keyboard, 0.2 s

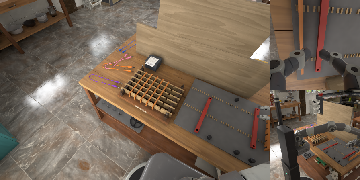R 836 740 294, -14 98 16, -82 -21 52, 15, tips 0 -20 176, 30 119 162, 0 18 178, -30 124 157. Base. Camera 872, 0 81 59, 100 0 0

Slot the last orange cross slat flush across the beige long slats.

> d16 f24 s7
